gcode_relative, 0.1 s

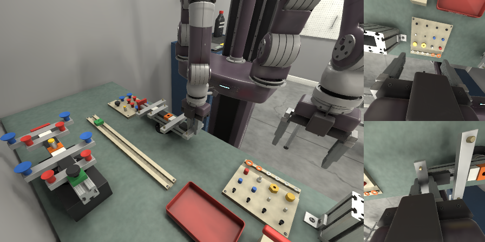R 303 50 84, 0 0 -100, 1 -100 0, 23. L 320 371 219, 0 1 -100, 0 -100 -1, 94. Base. Camera 710 333 501, -60 -51 -61, -66 75 3

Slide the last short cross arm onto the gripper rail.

T1 G91 G1 X0.7 Y-0.5 Z-0.8 A0.0 B0.0 C0.0 S0.0
